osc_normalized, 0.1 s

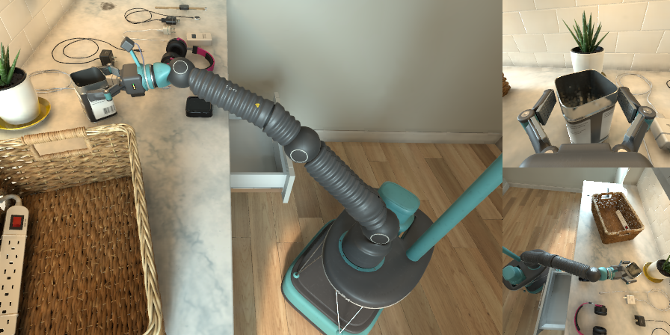R 542 -749 1005, 81 -58 -7, -58 -81 0, 96. Camera 808 -12 1485, -54 -40 -74, -66 75 8

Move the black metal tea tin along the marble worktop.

[0.000, 0.000, 0.000, 0.000, 0.000, 0.000, -0.44]
